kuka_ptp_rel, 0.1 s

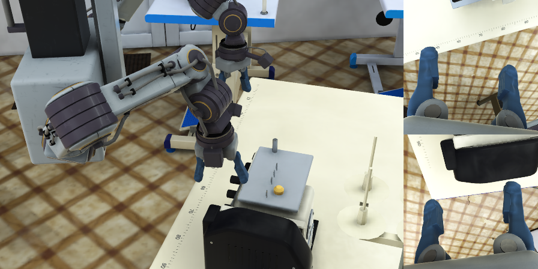R joints 163 49 40 122 73 -38 73, 322 -274 1167, 9 6 -99, 97 -22 8, 72. L joints 144 6 55 96 47 -50 135, 369 33 1164, -1 -11 -99, -77 -64 7, 72. Torso joints 564. Base. Camera 285 -1100 1855, 0 81 -58, 100 -3 -4

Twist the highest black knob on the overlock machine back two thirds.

R: PTP_REL {A1 -0.06, A2 0.00, A3 0.10, A4 0.13, A5 -0.10, A6 0.01, A7 0.23}
L: PTP_REL {A1 0.06, A2 0.11, A3 -0.04, A4 0.15, A5 0.03, A6 0.02, A7 -0.04}
SET_base({forward -4.8, left 6.5, turn_left 0.00})
